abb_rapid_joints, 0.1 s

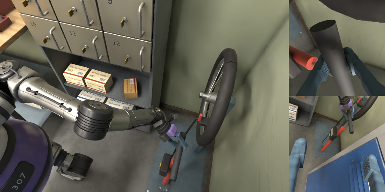R joints 25 17 -14 135 63 -93 149, 398 -73 894, 31 79 -53, 94 -19 28, 100. L joints 92 -11 138 80 144 55 -24, 654 357 659, 75 -19 -63, 64 0 77, 23. Torso joints 79. Camera 590 16 1492, -18 54 -82, 95 32 0
T_ROB_R: MoveAbsJ [24.7,16.8,-13.6,134.7,63.3,-93.1,149.1], vmax, fine, tool0;
T_ROB_R: g_MoveTo 100.0;
T_ROB_L: MoveAbsJ [92.3,-11.2,138.1,80.1,143.9,54.5,-24.4], vmax, fine, tool0;
T_ROB_L: g_MoveTo 22.6;
Set_torso [78.9];

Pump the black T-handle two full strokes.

T_ROB_R: MoveAbsJ [25.3,16.8,-14.1,133.8,63.2,-93.0,149.1], vmax, fine, tool0;
T_ROB_L: MoveAbsJ [87.9,-11.3,136.8,76.1,144.2,51.9,-22.2], vmax, fine, tool0;
T_ROB_L: g_MoveTo 0.0;
Set_torso [77.8];
